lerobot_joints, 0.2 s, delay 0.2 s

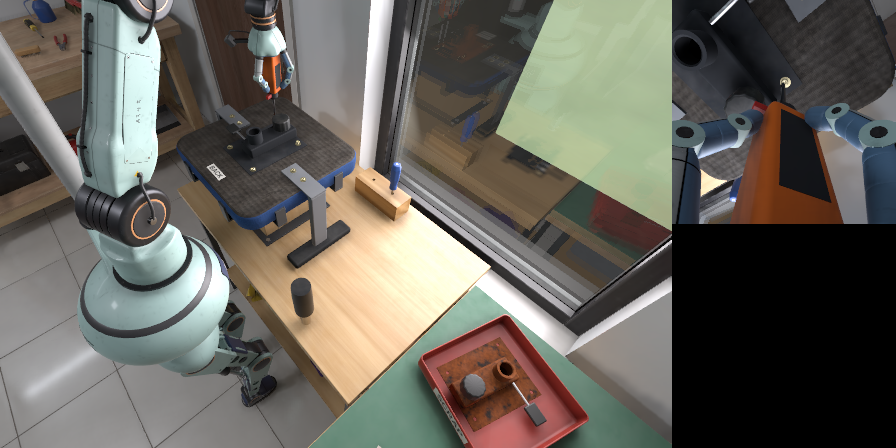R joints -25 21 86 -1 70 1, 468 212 387, -3 0 -100, 91 40 -2, 39, tips 0 -26 145, 25 13 146, -26 10 146. Torso joints 316. Base. Camera 13 -590 916, 40 46 -79, 76 -65 0
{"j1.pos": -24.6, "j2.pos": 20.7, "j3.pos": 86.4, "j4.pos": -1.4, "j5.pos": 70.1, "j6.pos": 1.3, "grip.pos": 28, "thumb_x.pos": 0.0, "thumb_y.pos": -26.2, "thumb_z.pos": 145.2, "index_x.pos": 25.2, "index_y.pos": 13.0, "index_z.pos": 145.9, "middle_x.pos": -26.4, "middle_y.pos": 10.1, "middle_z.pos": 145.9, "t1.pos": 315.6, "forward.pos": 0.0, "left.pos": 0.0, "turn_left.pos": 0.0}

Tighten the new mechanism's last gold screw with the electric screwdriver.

{"j1.pos": -23.3, "j2.pos": 21.4, "j3.pos": 82.6, "j4.pos": -1.5, "j5.pos": 72.4, "j6.pos": 10.2, "grip.pos": 17, "thumb_x.pos": 0.0, "thumb_y.pos": -3.4, "thumb_z.pos": 133.9, "index_x.pos": -6.9, "index_y.pos": -2.9, "index_z.pos": 126.9, "middle_x.pos": 7.2, "middle_y.pos": -3.5, "middle_z.pos": 126.1, "t1.pos": 315.7, "forward.pos": 0.0, "left.pos": -0.1, "turn_left.pos": 0.0}
